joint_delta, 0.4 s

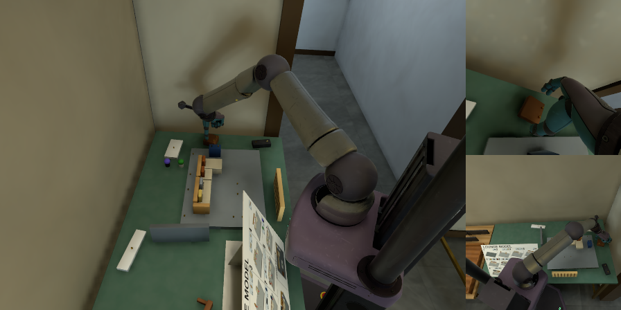R joints 32 71 18 62 107 -49 -75, 639 -334 68, 0 0 -100, 14 -99 0, 78, tips 15 0 124, 24 93 126, 6 93 125, -10 40 66, -22 39 59. Torso joints 795. Base. Camera 112 560 889, 31 -67 -68, -89 -45 4

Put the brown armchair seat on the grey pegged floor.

R499516495492492509510499t500500500i500500500m500500500l500500499 B500500500
